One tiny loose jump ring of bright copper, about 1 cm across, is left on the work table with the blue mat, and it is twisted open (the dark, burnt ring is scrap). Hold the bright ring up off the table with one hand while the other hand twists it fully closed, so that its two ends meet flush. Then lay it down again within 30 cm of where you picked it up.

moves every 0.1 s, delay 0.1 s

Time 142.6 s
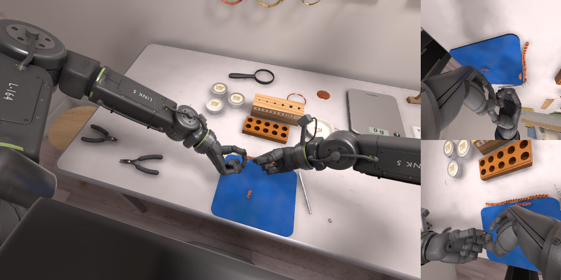C558 R527621308403523493516586548001t514529591i515550592m506537562r492534555l483533550e616554259 L525621310600507498507418557000t515466590i516457592m505463556r492466550l482466546e424553320

R497501496501519514500
R496500496501519514500
R496500496502519514500
R499501498502519512500
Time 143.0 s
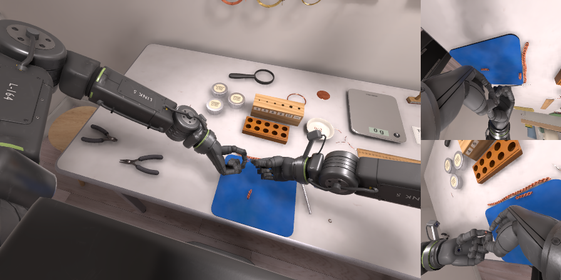C558 R525621308401506515513588546001t514529591i515550592m506537562r492534555l483533550e619567249 L525622310600507498507418557000t515466590i516457592m505463556r492466550l482466546e424553320

R501501499502514508500
R502500500501508504500 L499500500
hold
R500500500
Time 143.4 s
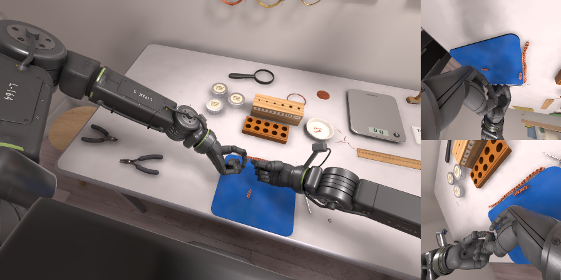C557 R526619307404499527512588546001t514529591i515550592m506537562r492534555l483533550e620575239 L525620308600507498507418557000t515466590i516457592m505463556r492466550l482466546e424551319

hold
hold
R498499500
R496499500
R496500501
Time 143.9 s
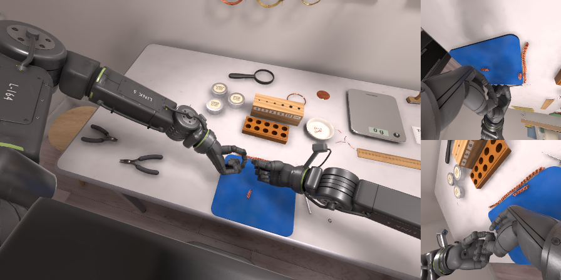C558 R526621309404499528512588546001t514529591i515550592m506537562r492534555l483533550e619578240 L524622310600507498507418557000t515466590i516457592m505463556r492466550l482466546e424553320

R497500500
R498500500
hold
hold
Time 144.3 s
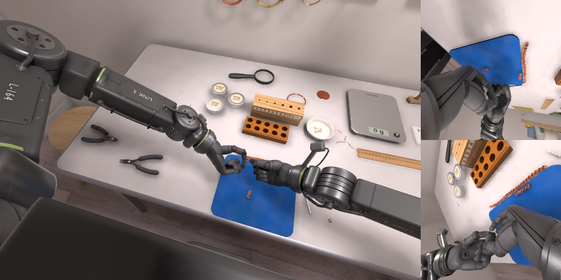C558 R525621309404499528512588546001t514529591i515550592m506537562r492534555l483533550e618578241 L524622310600507498507418557000t515466590i516457592m505463556r492466550l482466546e424553320

R499499499
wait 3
R498500499
R497500499
hold
hold
